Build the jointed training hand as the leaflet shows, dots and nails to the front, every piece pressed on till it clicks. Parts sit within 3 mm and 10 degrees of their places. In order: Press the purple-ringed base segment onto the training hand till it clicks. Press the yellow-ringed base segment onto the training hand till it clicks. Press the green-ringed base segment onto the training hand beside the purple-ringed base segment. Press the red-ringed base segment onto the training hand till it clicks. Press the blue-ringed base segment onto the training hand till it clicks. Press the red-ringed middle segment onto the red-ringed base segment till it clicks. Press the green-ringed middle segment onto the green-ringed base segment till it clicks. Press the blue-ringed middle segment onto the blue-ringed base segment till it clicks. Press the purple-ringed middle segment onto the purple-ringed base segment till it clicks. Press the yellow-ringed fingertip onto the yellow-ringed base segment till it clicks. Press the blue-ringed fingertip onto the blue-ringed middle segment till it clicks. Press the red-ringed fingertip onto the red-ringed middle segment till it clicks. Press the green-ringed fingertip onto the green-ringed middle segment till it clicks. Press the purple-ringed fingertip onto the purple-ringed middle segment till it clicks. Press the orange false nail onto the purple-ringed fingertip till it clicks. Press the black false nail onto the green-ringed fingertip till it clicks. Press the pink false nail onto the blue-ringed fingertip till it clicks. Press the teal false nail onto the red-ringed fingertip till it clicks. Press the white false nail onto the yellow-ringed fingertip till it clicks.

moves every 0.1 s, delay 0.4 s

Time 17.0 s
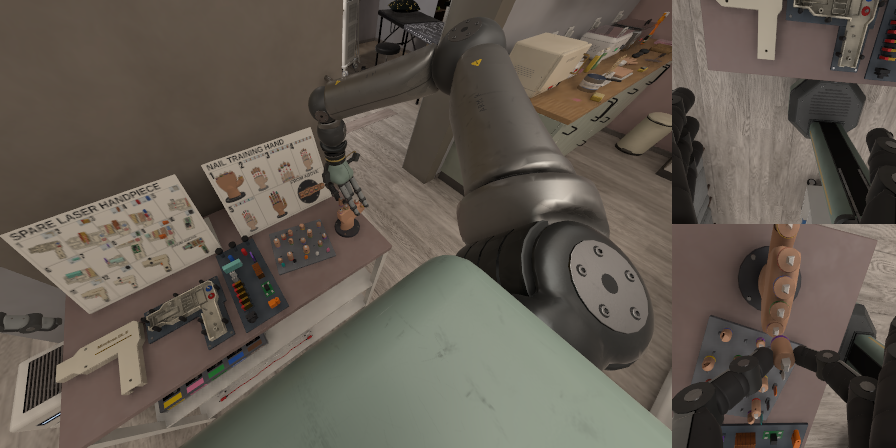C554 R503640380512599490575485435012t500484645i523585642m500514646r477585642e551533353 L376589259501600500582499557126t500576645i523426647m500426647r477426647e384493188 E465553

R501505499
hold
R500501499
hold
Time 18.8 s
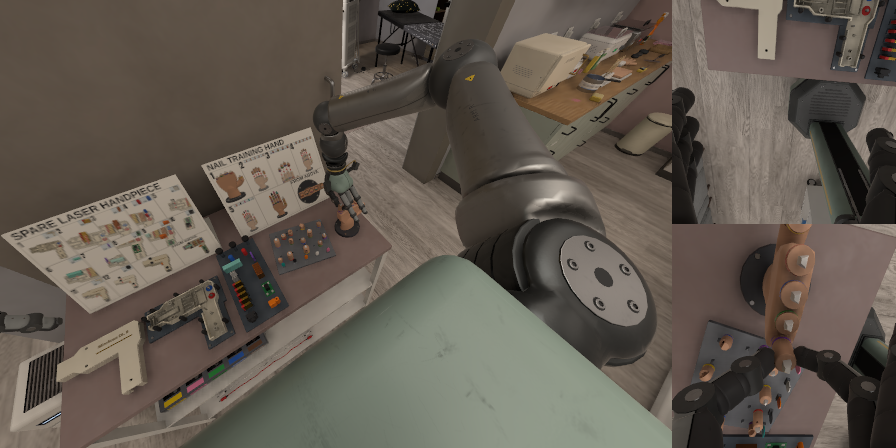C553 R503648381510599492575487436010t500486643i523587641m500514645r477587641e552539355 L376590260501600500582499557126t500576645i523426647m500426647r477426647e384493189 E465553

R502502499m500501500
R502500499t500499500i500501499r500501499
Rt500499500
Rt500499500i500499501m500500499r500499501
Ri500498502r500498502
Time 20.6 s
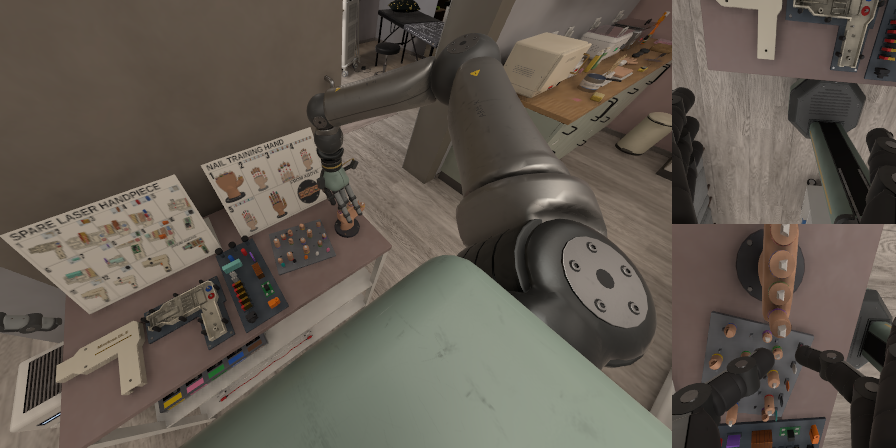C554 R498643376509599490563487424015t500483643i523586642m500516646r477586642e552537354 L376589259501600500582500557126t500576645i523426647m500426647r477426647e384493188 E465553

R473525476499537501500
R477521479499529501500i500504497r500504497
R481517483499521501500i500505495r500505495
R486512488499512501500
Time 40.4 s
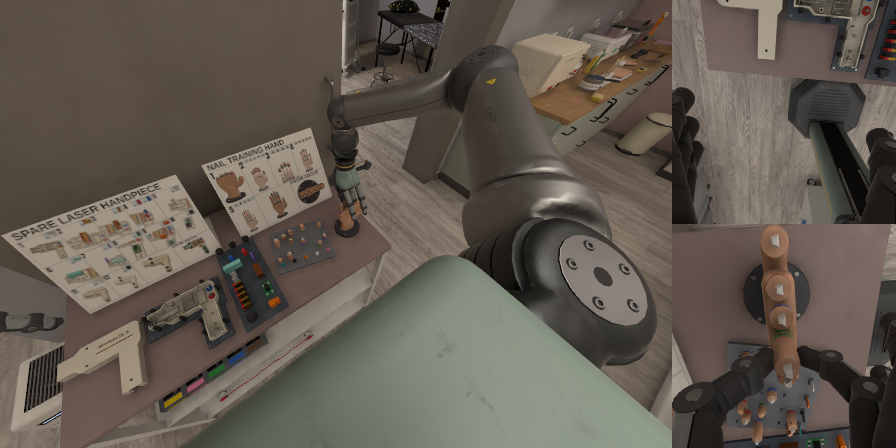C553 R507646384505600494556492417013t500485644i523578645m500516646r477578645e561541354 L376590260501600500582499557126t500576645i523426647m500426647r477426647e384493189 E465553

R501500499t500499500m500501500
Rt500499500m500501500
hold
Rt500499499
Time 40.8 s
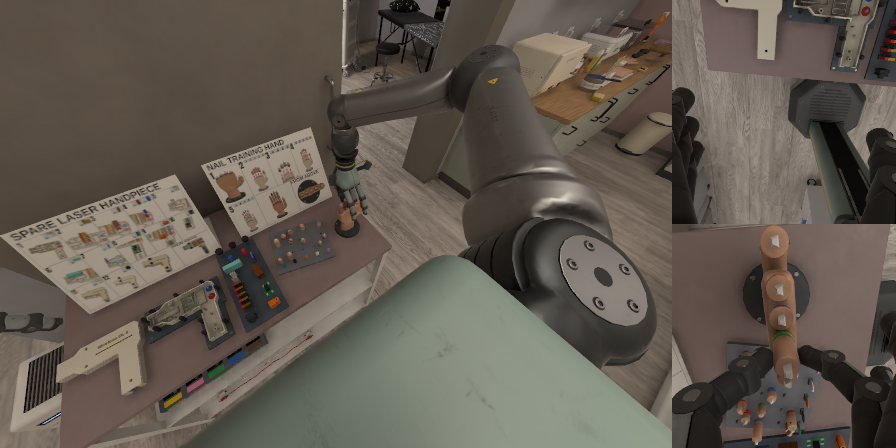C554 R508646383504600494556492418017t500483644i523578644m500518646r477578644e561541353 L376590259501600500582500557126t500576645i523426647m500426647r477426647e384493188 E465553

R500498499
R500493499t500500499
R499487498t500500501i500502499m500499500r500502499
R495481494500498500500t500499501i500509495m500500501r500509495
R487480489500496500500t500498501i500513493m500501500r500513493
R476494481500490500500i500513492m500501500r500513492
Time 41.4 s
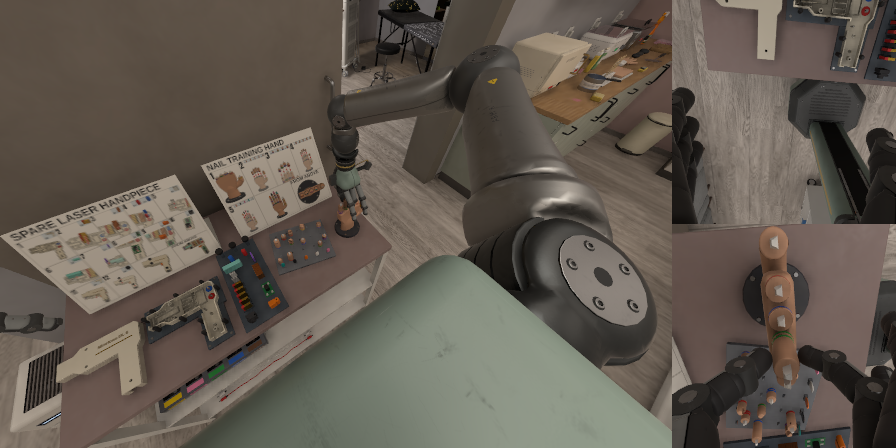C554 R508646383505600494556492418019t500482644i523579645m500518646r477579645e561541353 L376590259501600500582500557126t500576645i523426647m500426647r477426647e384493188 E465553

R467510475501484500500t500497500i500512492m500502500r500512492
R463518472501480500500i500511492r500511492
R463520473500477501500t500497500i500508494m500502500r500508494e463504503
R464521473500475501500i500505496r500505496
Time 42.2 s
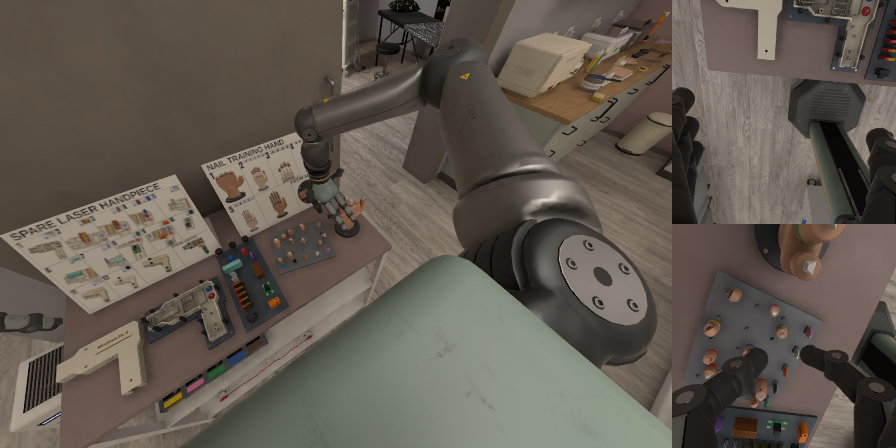C554 R488647368506600496582493444025t500478644i523600631m500520646r477600631e548539354 L376590259501600500582500557126t500576645i523426647m500426647r477426647e384493188 E465553

R467520475500480501500
R473516479500485501500
R478513483500490501500
R485509488500494501500
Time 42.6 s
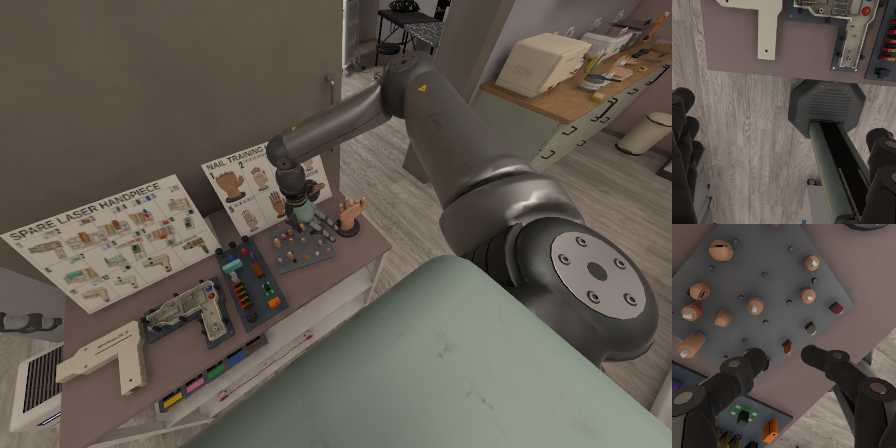C554 R472657357505600499597495478026t500477644i523602629m500521646r477602629e532543354 L376589259501600500582500557126t500576645i523426647m500426647r477426647e384493188 E465553

R492505492
R497502496500499500500
hold
hold
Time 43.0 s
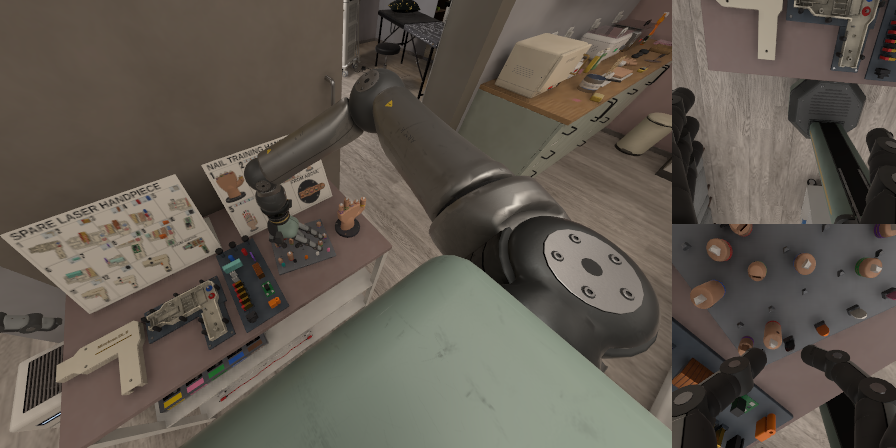C554 R460664348505600500600495499026t500477644i523603629m500521646r477603629e518548351 L376590259501600500582499557126t500576645i523426647m500426647r477426647e385493188 E465553

hold
hold
hold
R502499500
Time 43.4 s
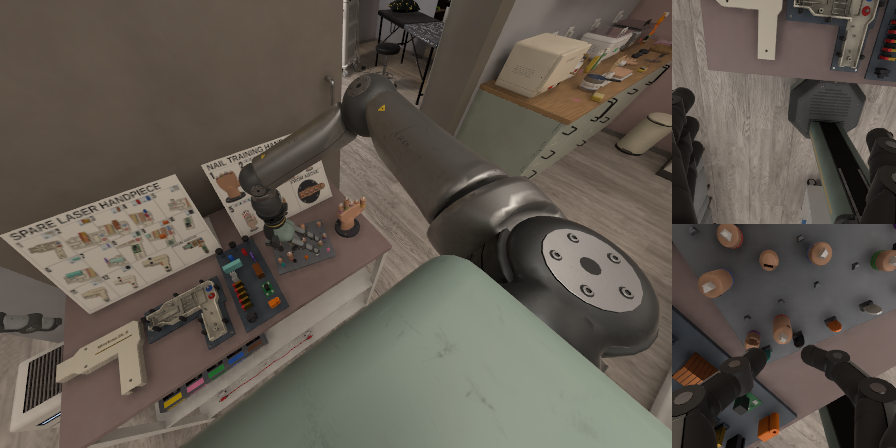C554 R458665347505600500600495500026t500477644i523603629m500521646r477603629e515549350 L376590259501600500582499557126t500576645i523426647m500426647r477426647e385493188 E465553

hold
R502500500
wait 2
R501499500
R501503500
R501510500500501501500
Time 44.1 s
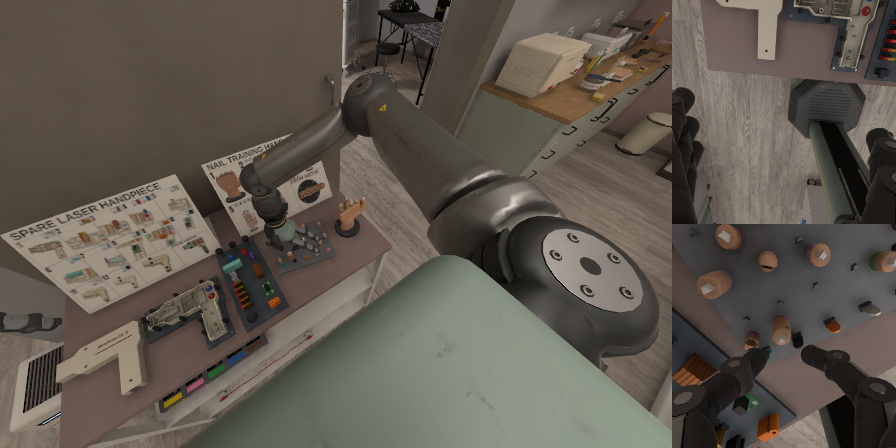C554 R458665347505600500600495500026t500477644i523603629m500521646r477603629e515549350 L376590259501600500582499557126t500576645i523426647m500426647r477426647e385493188 E465553

R501515499
R501517499500501500500
R501516500
R501512500
R501507499t500502500m500497500
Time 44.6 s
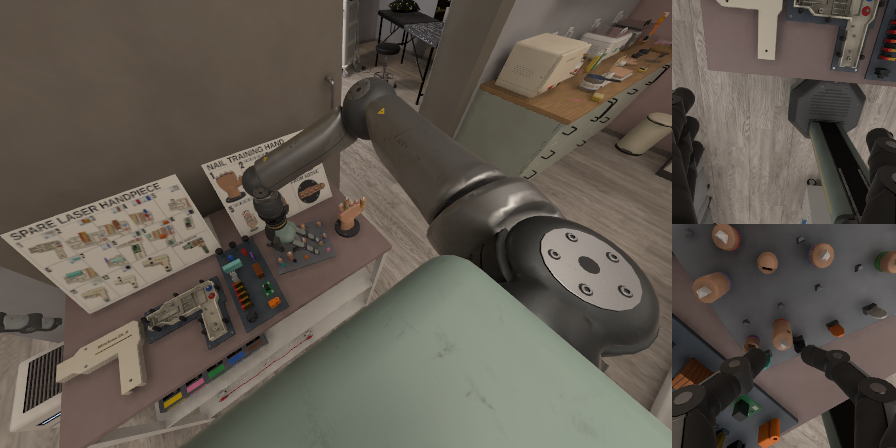C553 R458668348504600500600496499026t500477644i523603629m500521646r477603629e515551350 L376590259501600500582499557126t500576645i523426647m500426647r477426647e385493188 E465553

Rt500504500m500496500
hold
Rt500504500m500496500
R501499500t500504500m500496500
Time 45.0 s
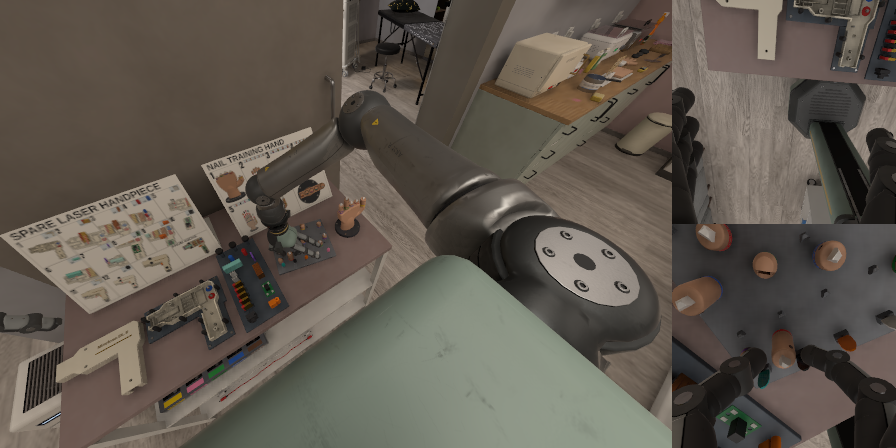C554 R458675347505600500600495499026t500477644i523603629m500521646r477603629e514555349 L376590259501600500582499557126t500576645i523426647m500426647r477426647e385493188 E465553

Rm500496500
Rt500499500m500499500
Rt500502499i500498502m500494498r500498502
Rt500506498i500495505m500489496r500495505
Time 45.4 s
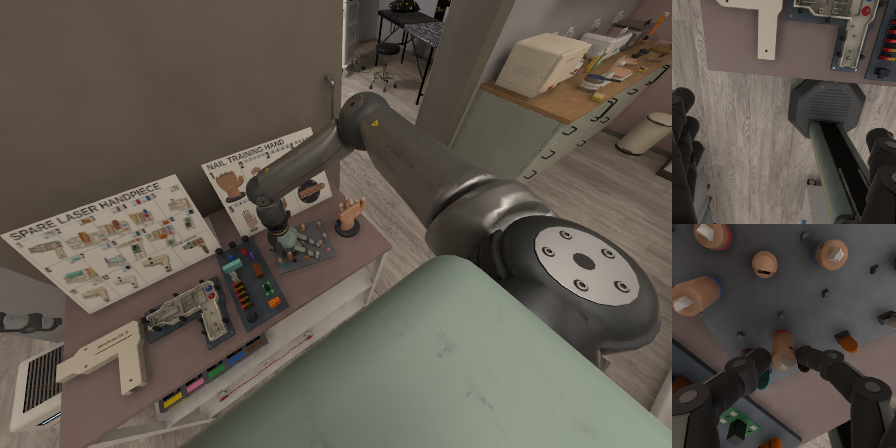C554 R458675347505600500600495499018t500481644i523603629m500517646r477603629e513556349 L376590259501600500582499557126t500576645i523426647m500426647r477426647e385493188 E465553

Rt500508497i500494505m500488495r500494505
R501496499i500494505r500494505
R501490499t500509497i500494505m500489496r500494505e499493500
R504480502500503501500i500494505r500494505e505485502 Le499499504
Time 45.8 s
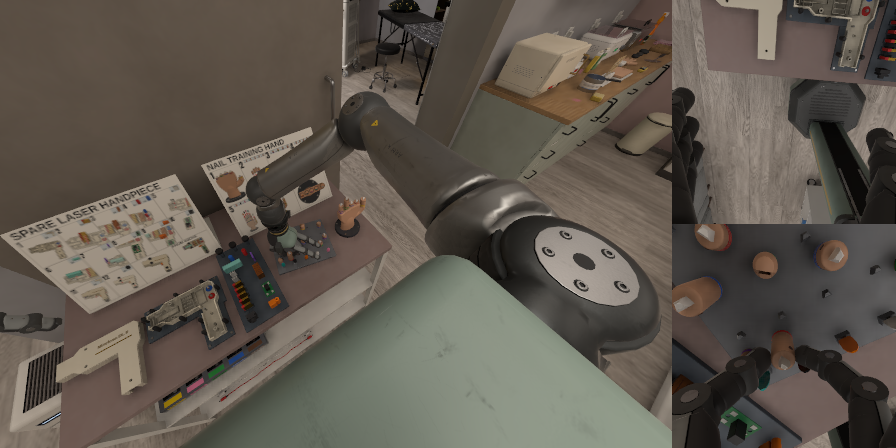C554 R458675347505600500600495499016t500481645i523602630m500515646r477602630e513556349 L376590259501600500582499557126t500576645i523426647m500426647r477426647e385493188 E465553

R508470505500507501500i500493505r500493505
R516465510500513500500
R525464516500520500500
R532467521500525500500i500497502r500497502
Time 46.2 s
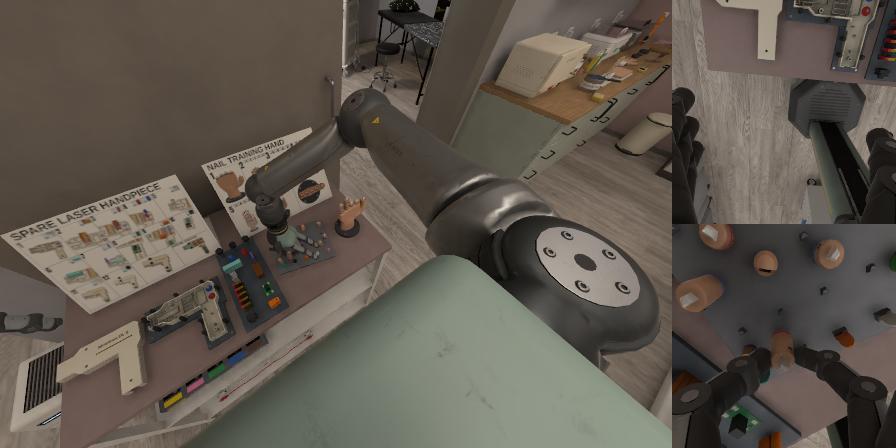C554 R458672347504600500600496498014t500482644i523595636m500514646r477595636e514555349 L376590259501600500582499557126t500576645i523426647m500426647r477426647e385493188 E465553

R535470524500528500500
R537473525499531500500
R538474525499533500500
R537475525500533499500
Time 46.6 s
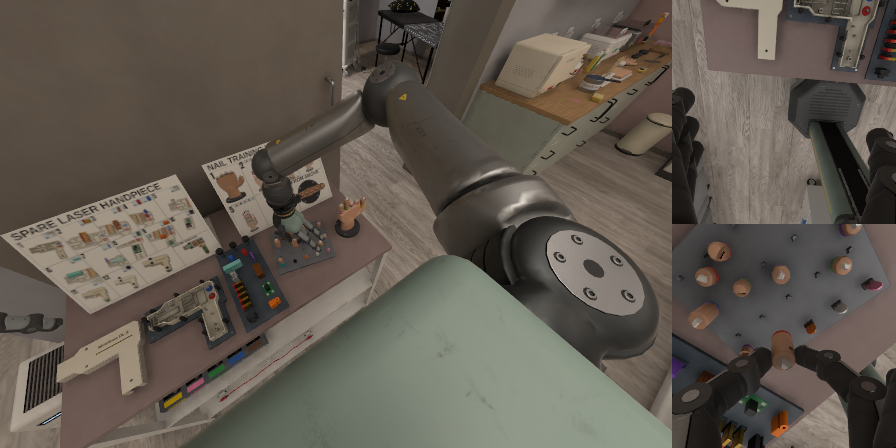C553 R466658353504600499597496474014t500483644i523589640m500514646r477589640e524546353 L376590259501600500582499557126t500576645i523426647m500426647r477426647e385493188 E465553

R537474525500535499500
R536474525500536500500e534491496
R537474524500535500500
R537474524500533499500
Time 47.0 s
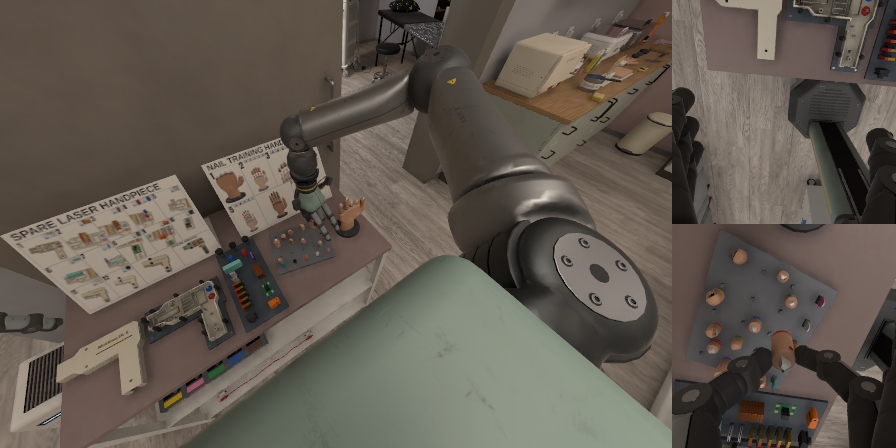C554 R482646364502600497574496433014t500483644i523587641m500514646r477587641e543541355 L376590259501600500582499557126t500576645i523426647m500426647r477426647e384493188 E465553

R536475524500532499500e524490493
R536478525500529500500e522488492
R537483526500526500500e520493493
R532496521500521500500
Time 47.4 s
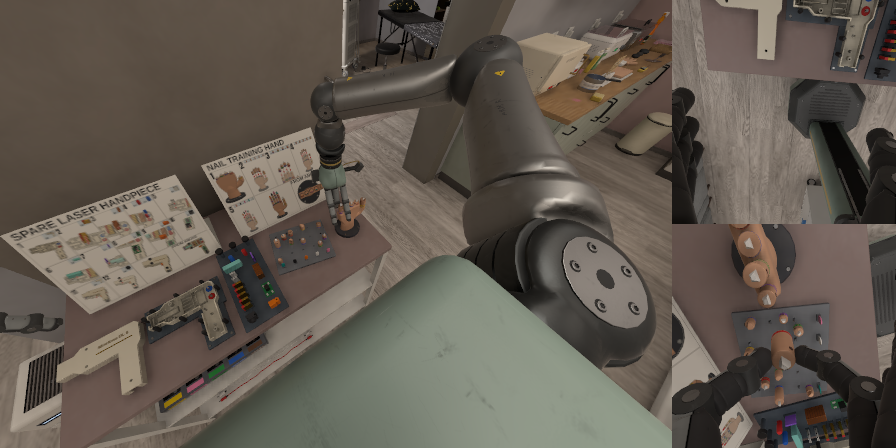C554 R498635375501600496529496404014t500483644i523587642m500514646r477587642e560538353 L376590259501600500582499557126t500576645i523426647m500426647r477426647e384493188 E465553

R523511514500516499500
R512519507500510499500
R504516503500505500500
R501509500501502500500
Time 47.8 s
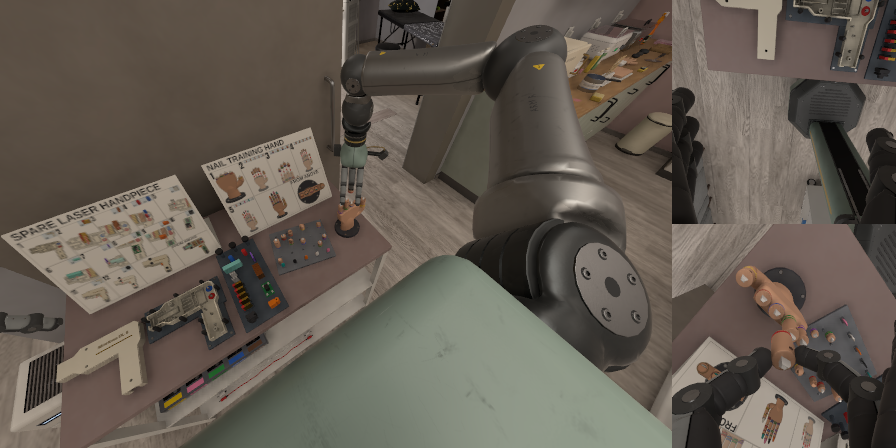C554 R513627387499600496486496401014t500483644i523587642m500514646r477587642e571534349 L376590259501600500582499557126t500576645i523426647m500426647r477426647e384493188 E465553

hold
hold
R500499499500500500500
hold
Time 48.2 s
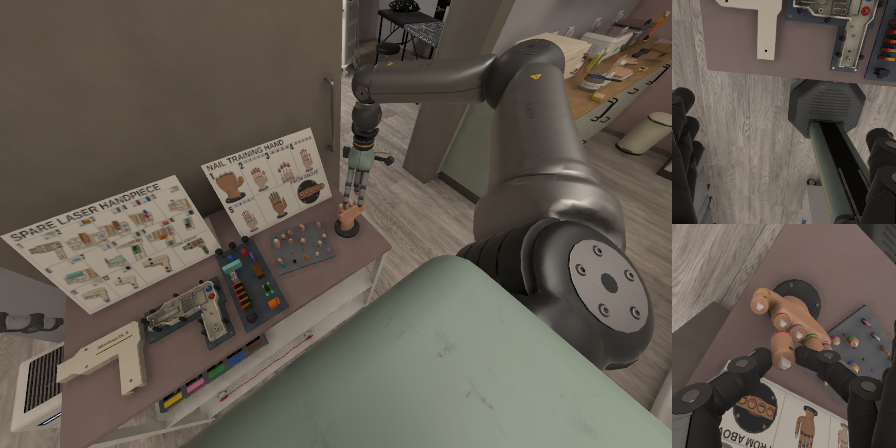C554 R518634390499600495473495404014t500483644i523587642m500514646r477587642e574538349 L376590259501600500582500557126t500576645i523426647m500426647r477426647e384493188 E465553

hold
hold
R500499498
R500499497
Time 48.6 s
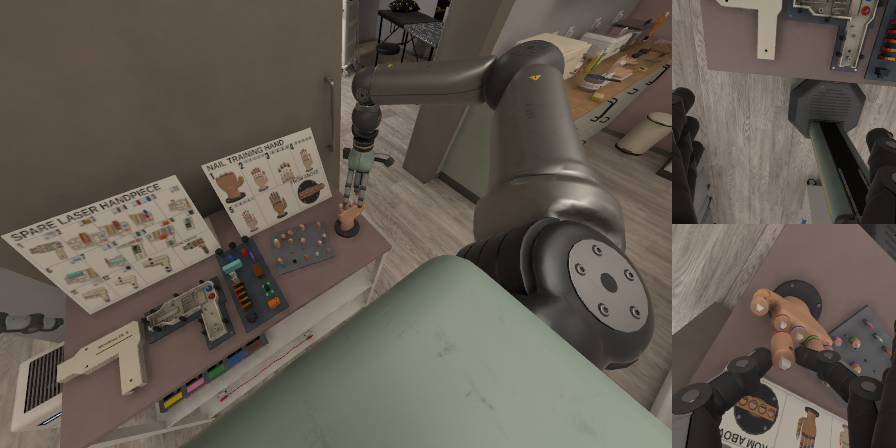C554 R518634390499600496473496404014t500483644i523587642m500514646r477587642e574538349 L376590259501600500582500557126t500576645i523426647m500426647r477426647e384493188 E465553

hold
hold
hold
R500504499500499500500
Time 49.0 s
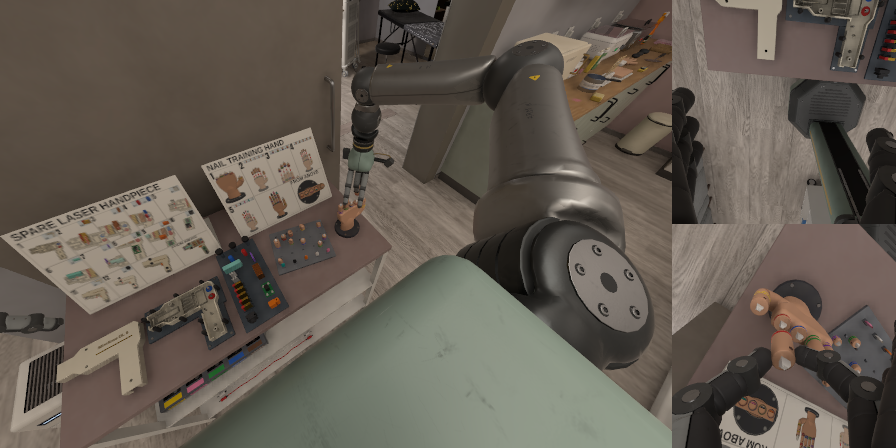C554 R518634390499600496473496404014t500483644i523587642m500514646r477587642e574538349 L376590259501600500582500557126t500576645i523426647m500426647r477426647e384493188 E465553

R499510499499499500500
R500513499499498500500
R500513499
R500511499500499500500
R500509498
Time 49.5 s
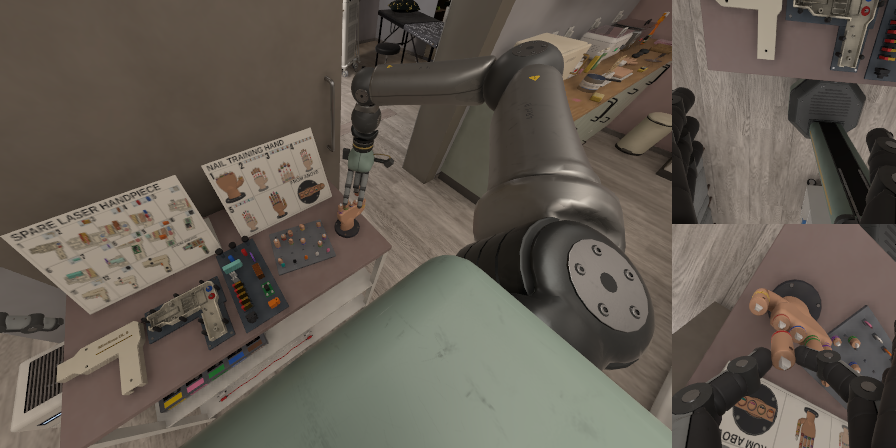C554 R518635389499600496473496404014t500483644i523587642m500514646r477587642e573539349 L376590259501600500582500557126t500576645i523426647m500426647r477426647e384493188 E465553

R501507498
R501504499
hold
R500500499
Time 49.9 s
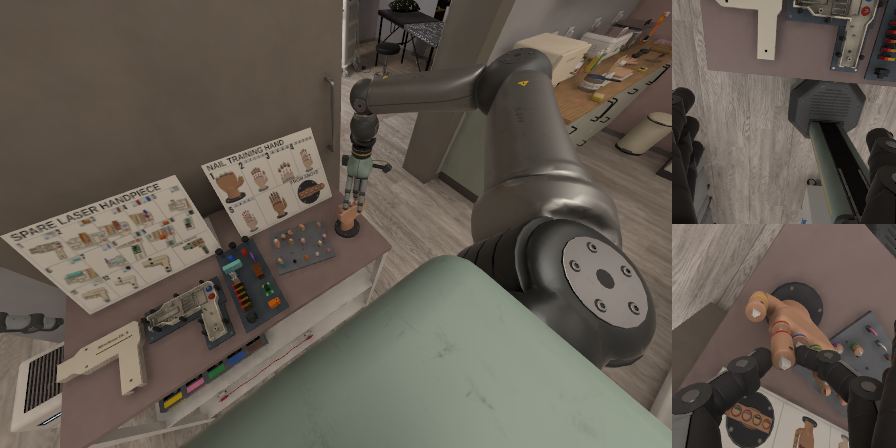C554 R518641389499600495476495403014t500483644i523587642m500515646r477587642e572541350 L376590259501600500582500557126t500576645i523426647m500426647r477426647e384493188 E465553

hold
hold
Rt500510497i500501499m500485494r500501499
R500502499t500516493i500502498m500475487r500502498
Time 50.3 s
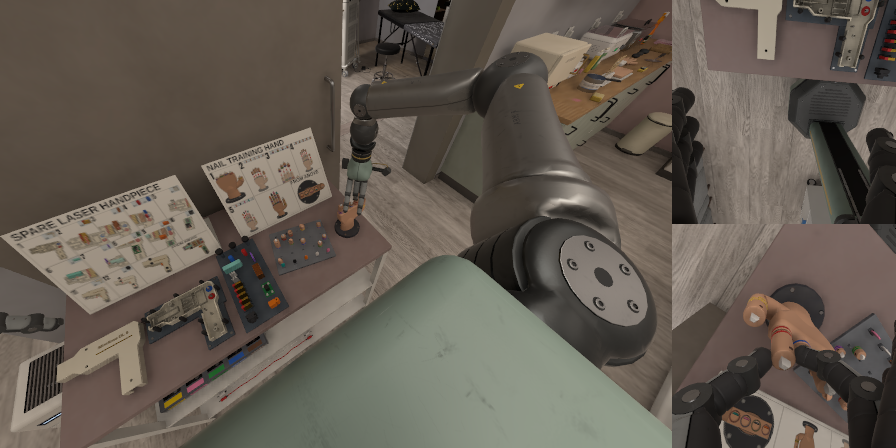C554 R518643389499600495476495403014t500483644i523587642m500515646r477587642e571542350 L376590259501600500582500557126t500576645i523426647m500426647r477426647e384493188 E465553

R500505499t500520491i500501499m500470483r500501499
R501506499i500497501r500497501
R501507498t500520491i500495503m500470484r500495503
R501508498i500494503r500494503
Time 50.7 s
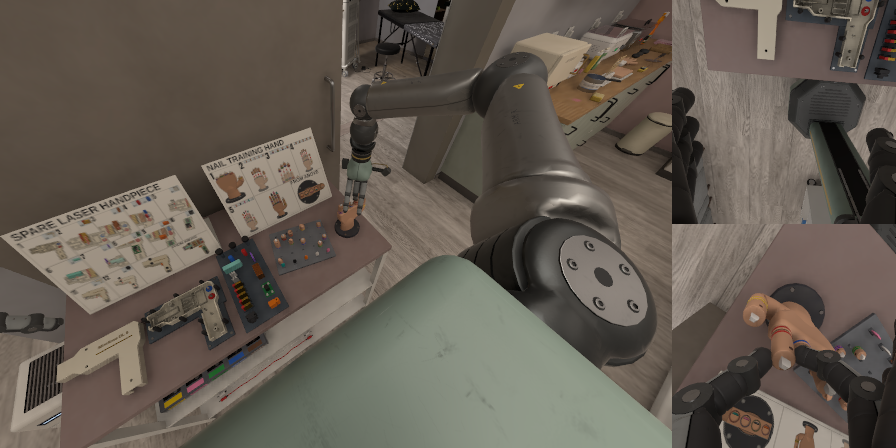C554 R518644389499600495476495403014t500483644i523587641m500514646r477587641e571542350 L376590259501600500582500557126t500576645i523426647m500426647r477426647e384493188 E465553

R501509499i500495503r500495503
hold
hold
R501501499t500510496m500483493
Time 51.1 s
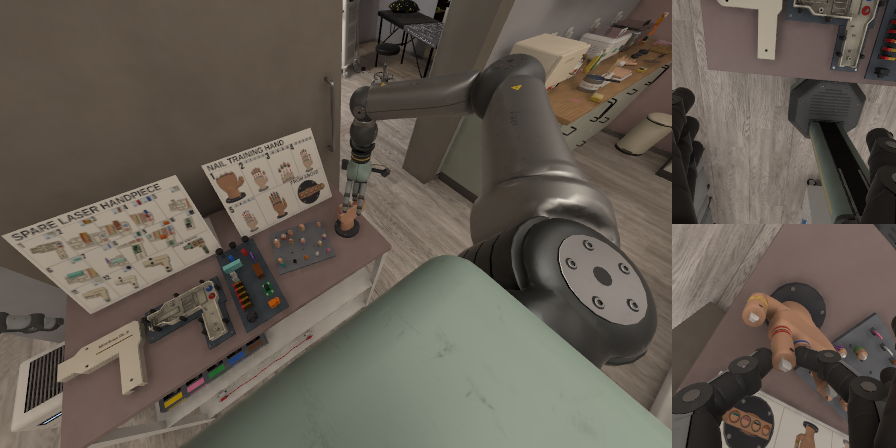C553 R517645390499600495475495403012t500484644i523584642m500514645r477584642e571543351 L376590260501600500582499557126t500576645i523426647m500426647r477426647e384493189 E465553

R501502498t500500501i500501499m500499500r500501499
R500502498t500499500m500501500
R500500498
R500499498
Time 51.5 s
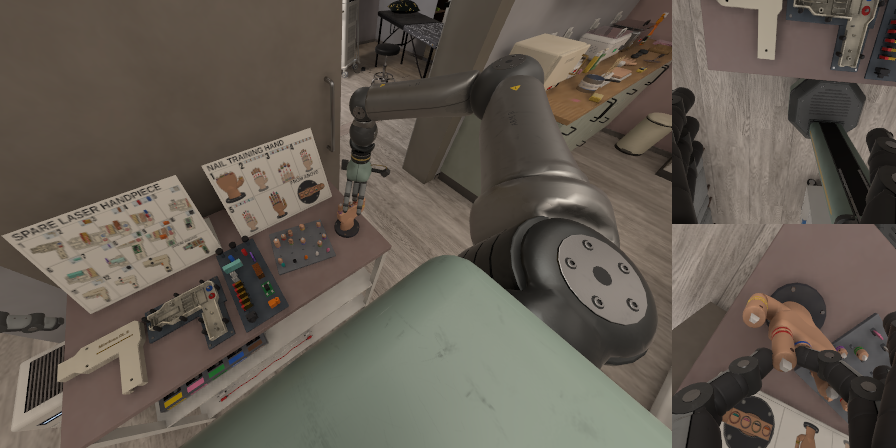C553 R517645390499600495475495403012t500484643i523580645m500514645r477580645e571543352 L375590260501600500582499557126t500576645i523426647m500426647r477426647e384493189 E465553

Rt500499500m500500499
Rm500501500
Rt500499499m500501500
hold
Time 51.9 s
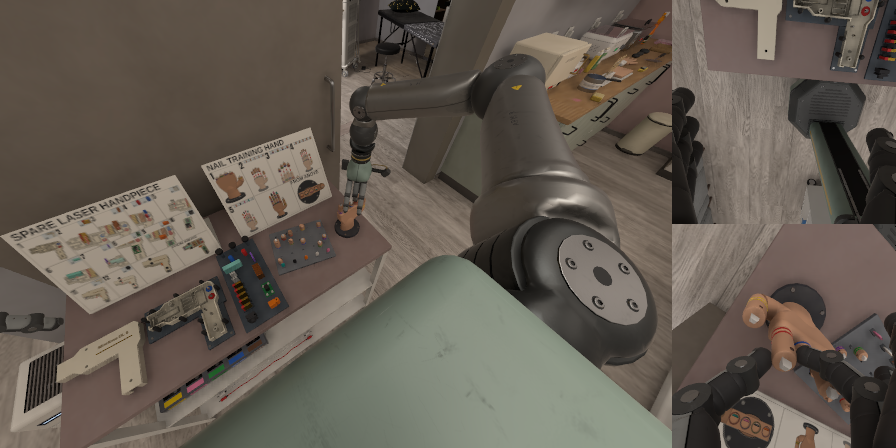C554 R518645389499600495476495403017t500482644i523581644m500516646r477581644e571543351 L376590259501600500582500557126t500576645i523426647m500426647r477426647e384493188 E465553

Rt500500499
R501498499
R501492499
R499484498
R494472496500498500500
R487467493500496500500t500500501i500508496m500502500r500508496
R471481487500494500500t500499501i500513492r500513492
R458501482500492500500t500497502i500513491m500503501r500513491
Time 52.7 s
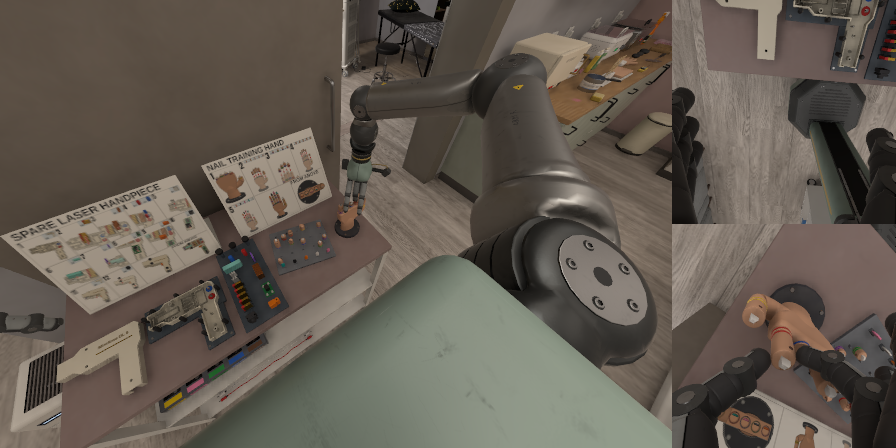C554 R518643389499600495476495403019t500481643i523581644m500517646r477581644e572542350 L376590259501600500582500557126t500576645i523426647m500426647r477426647e384493188 E465553

R453515481500490500500t500497501i500512491m500503501r500512491e461500509
R453521481500488500500i500510493r500510493e459503508
R455523480500487500500
R456523480500487500500t500499500i500504497r500504497
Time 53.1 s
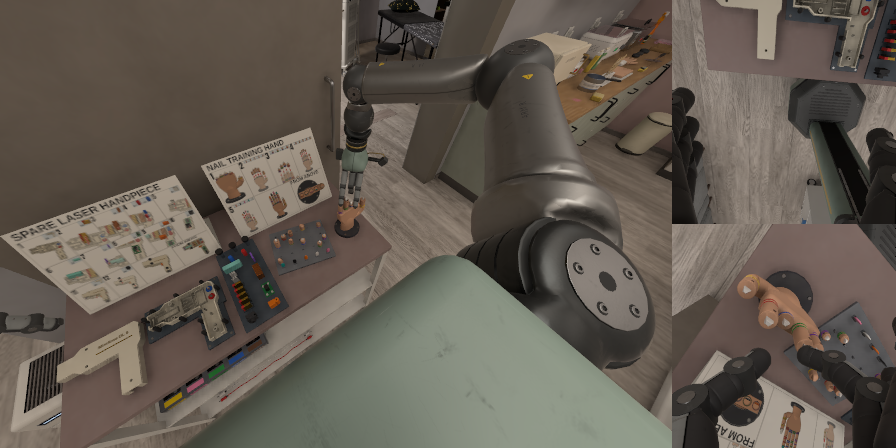C554 R510633387499600495481495402020t500480644i523588640m500518646r477588640e569538351 L376590259500600500582500557126t500576645i523426647m500426647r477426647e384493188 E465553

R455523480501487501500
R455523481501487501500
R455523482500487501500
R455523481500487500500
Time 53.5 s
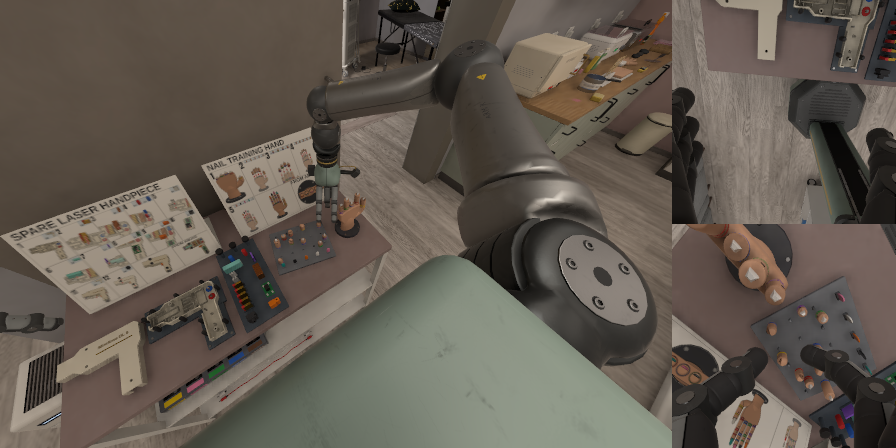C554 R491641378501600494498494400025t500478645i523601631m500521647r477601631e552540354 L376590259501600500582500557126t500576645i523426647m500426647r477426647e384493188 E465553

R457522481501489500500
R458522481501490501500e454514488
R463519484501492501500
R470515487500495501500
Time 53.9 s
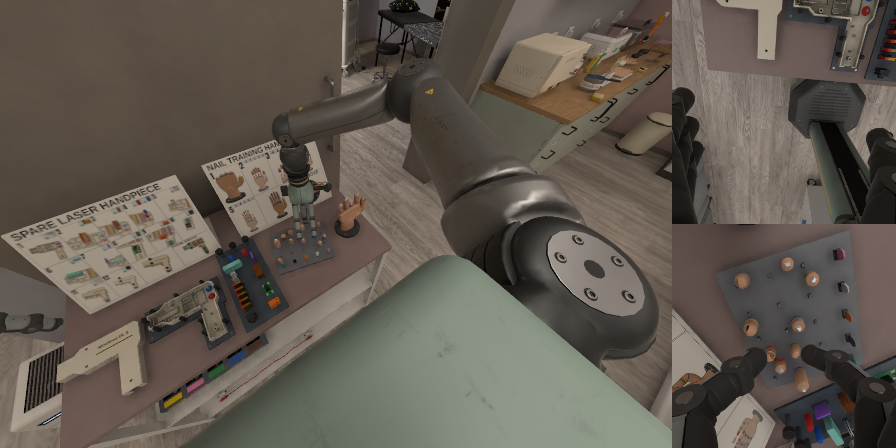C554 R470652370501600495518495402026t500477645i523603629m500521647r477603629e532546354 L376590259500600500582500557126t500576645i523426647m500426647r477426647e384493188 E465553

R480510491500497501500
R488507494
R495502497
R500500499
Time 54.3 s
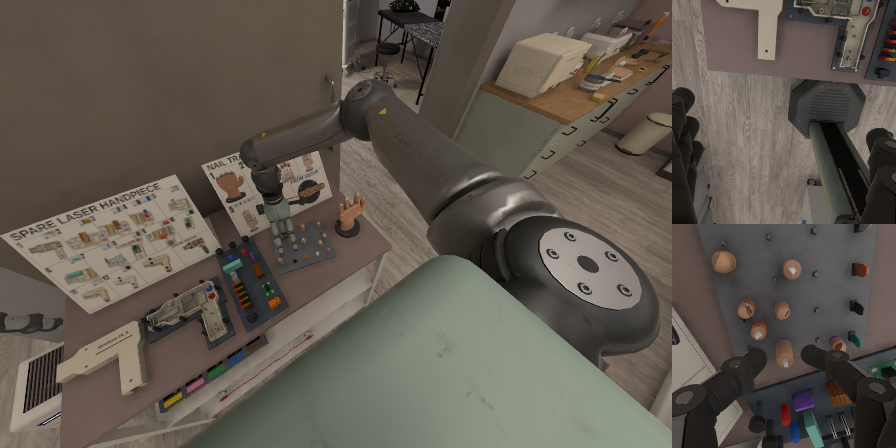C554 R452662363502600496533495406026t500477645i523603629m500521647r477603629e513552349 L376590259501600500582500557126t500576645i523426647m500426647r477426647e385493188 E465553

hold
hold
hold
hold
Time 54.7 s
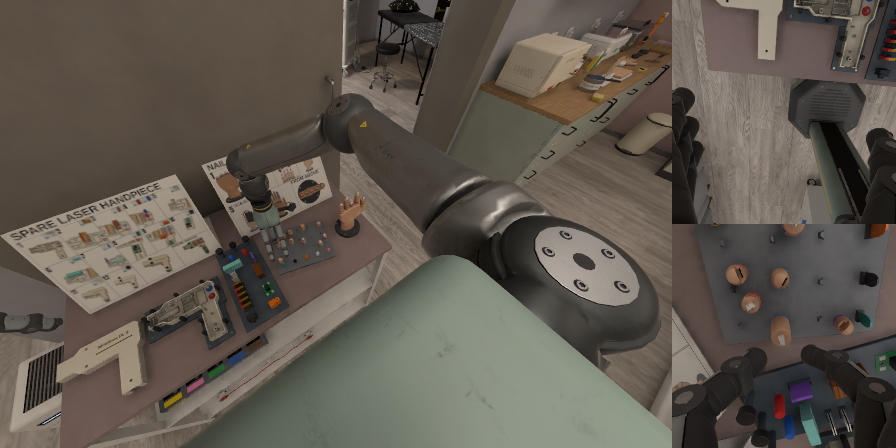C554 R445665360502600496536495407026t500477645i523603629m500521647r477603629e506555346 L376590259501600500582499557126t500576645i523426647m500426647r477426647e385493188 E465553

R503499500
hold
hold
R502500500
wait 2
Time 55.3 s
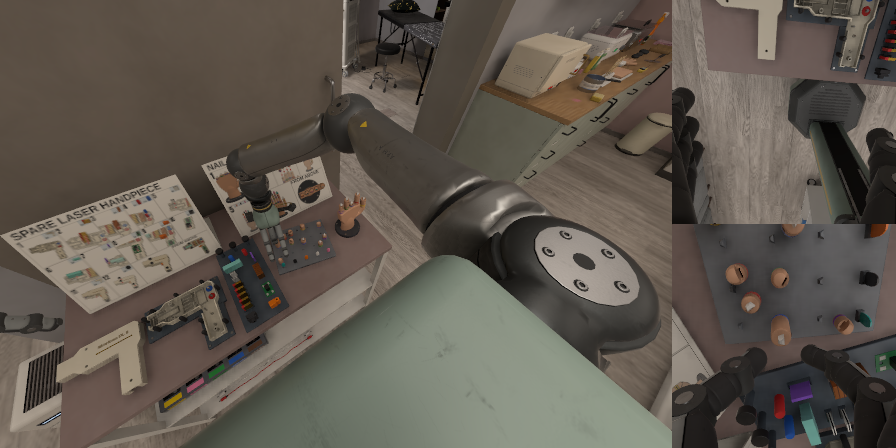C554 R445665360502600496536495407026t500477645i523603629m500521647r477603629e507555346 L376590259501600500582499557126t500576645i523426647m500426647r477426647e385493188 E465553

R501504500
R501510501
R501516500
R501518500
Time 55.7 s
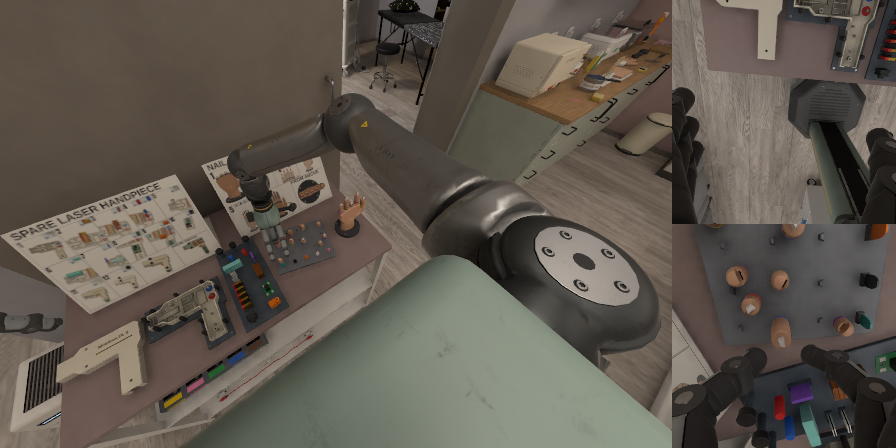C554 R445665360501600496536495407026t500477645i523603629m500521647r477603629e507555347 L376590259501600500582499557126t500576645i523426647m500426647r477426647e385493188 E465553

R501517499
R501514500
R501510499
R502506500501499500500
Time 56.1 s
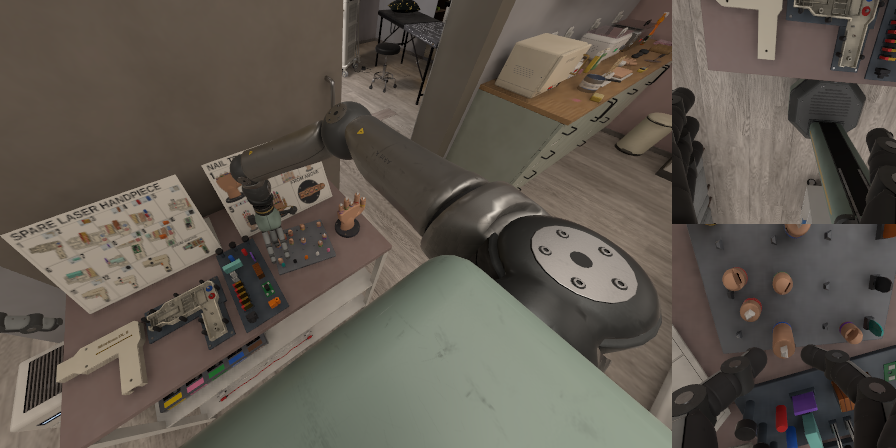C554 R445671361502600495536495407026t500477645i523603629m500521647r477603629e506558346 L376590259501600500582499557126t500576645i523426647m500426647r477426647e385493188 E465553

R502503500
R502501499500500500500
hold
Rt500501500m500498500
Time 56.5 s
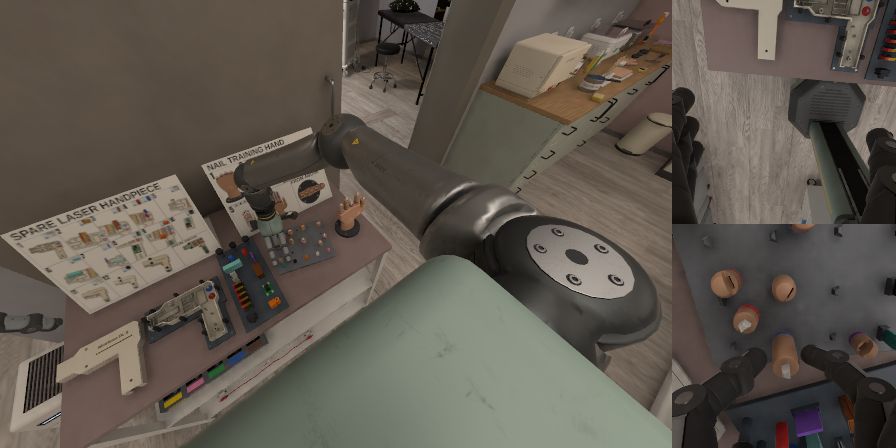C554 R445676361502600496536495407026t500477645i523603629m500521647r477603629e504563344 L376590259501600500582499557126t500576645i523426647m500426647r477426647e385493188 E465553

R501499500t500505500m500495500
hold
Rt500505500m500495500
Rt500505500m500495500
Rt500501500m500497499
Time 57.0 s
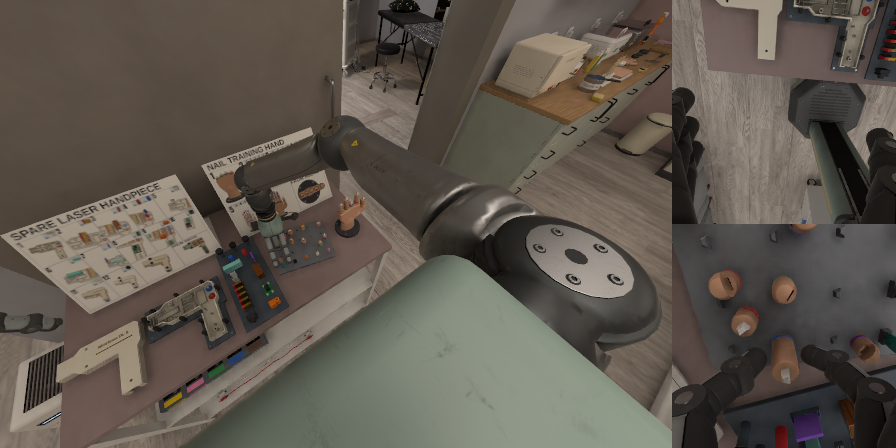C554 R445677361502600496536495407026t500477645i523603629m500521647r477603629e504564344 L376590259501600500582499557126t500576645i523426647m500426647r477426647e385493188 E465553

Rt500504499i500499501m500492497r500499501
Rt500507497i500495504m500488495r500495504
R502498500t500508497i500492506m500487495r500492506
R503492500t500509497m500487495
